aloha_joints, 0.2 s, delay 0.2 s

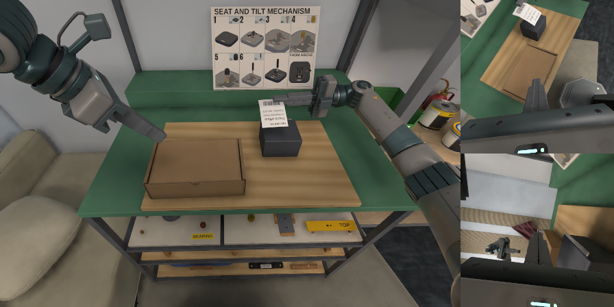R joints 55 37 -40 64 -42 79 10, 715 -179 174, 1 100 -5, 0 -5 -100, 0. L joints 121 55 -100 136 -80 59 26, 473 131 255, 28 -44 -85, -84 -54 0, 0. Torso joints 618. Base. Camera 135 -4 549, 69 -3 -73, -5 -100 0
[2.118, 0.955, -1.751, 2.381, -1.390, 1.030, 0.452, 0.00, 0.959, 0.640, -0.693, 1.118, -0.736, 1.373, 0.177, 0.00, 0.618, 0.000, 0.000, 0.000]

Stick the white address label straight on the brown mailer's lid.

[2.118, 0.955, -1.752, 2.380, -1.391, 1.030, 0.452, 0.00, 0.906, 0.672, -0.777, 1.514, -0.862, 1.081, 0.381, 0.00, 0.618, 0.000, 0.000, 0.000]
